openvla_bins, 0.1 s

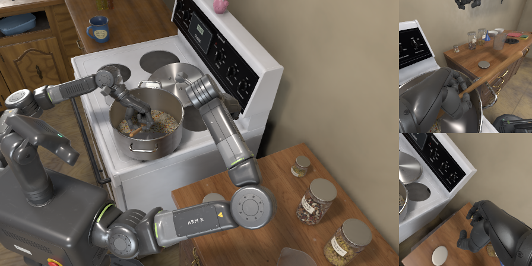R 62 -37 1060, -5 65 76, 70 -51 49, 17, tips 17 24 107, 17 70 108, 6 44 74, -10 40 66, -22 39 60. L -211 -7 1244, 6 95 30, -100 6 1, 0, tips 18 -35 106, 20 -55 108, 6 -45 63, -10 -42 56, -22 -42 51. Camera 1112, 6 -65 -76

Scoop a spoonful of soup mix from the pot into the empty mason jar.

128 128 128 128 128 128 45 128 128 128 128 128 128 128 128 128 128 128 128 128 128 128 127 130 130 122 127 128 0 128 128 128 128 128 128 128 128 128 128 128 128 128 128 128
